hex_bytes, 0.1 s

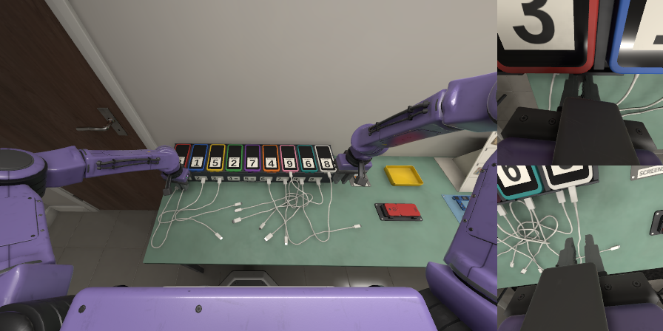R 335 590 350, 0 100 0, 100 0 -2, 18. L -280 711 385, 0 100 2, 98 0 -20, 11. Base. Head 0 55. Camera 1542, 0 82 57, 100 0 0

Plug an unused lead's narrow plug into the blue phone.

800800800800800800CF18038007B78017ED800FFE800800800800800
